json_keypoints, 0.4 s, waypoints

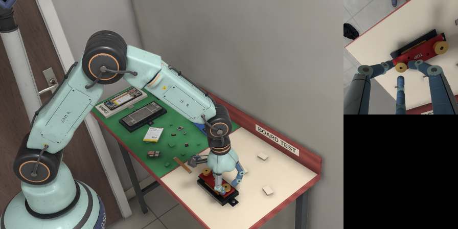R 485 -14 67, 0 0 -100, 50 87 0, 37, tips 0 -27 147, 23 13 147, -23 13 147. Base. Camera 400 -815 959, -3 81 -59, 98 -9 -18
{"arm": {"points": [484.7, -14.3, 186.9, 470.4, -39.3, 66.9, 499.2, 10.3, 66.8], "thumb": [0.0, -27.0, 146.7], "index": [23.2, 13.2, 146.5], "middle": [-22.9, 13.3, 146.8]}, "base": [0.0, 0.0, 0.000]}

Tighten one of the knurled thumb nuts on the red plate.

{"arm": {"points": [484.4, -13.2, 174.5, 485.1, -42.2, 54.6, 484.0, 15.3, 54.4], "thumb": [0.0, -27.1, 146.7], "index": [23.4, 12.9, 146.4], "middle": [-22.8, 13.6, 147.1]}, "base": [0.1, 0.0, 0.000]}
